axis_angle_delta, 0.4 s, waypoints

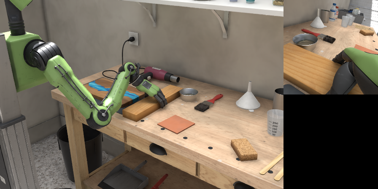R 504 -402 21, 38 4 -92, 13 -99 1, 88, tips 16 -7 123, 21 99 126, 4 93 125, -12 95 121. Camera -652 -1380 739, 67 62 -41, 67 -74 -4

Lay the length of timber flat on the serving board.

position: 0.2 0.8 2.6; rotation: 0.80 -0.03 -0.60 0.7; gripper: 7.0; thumb: 0.1 3.8 0.1; index: -0.1 -2.2 0.3; middle: 0.0 -1.6 -0.2; ring: -0.1 -0.1 0.1
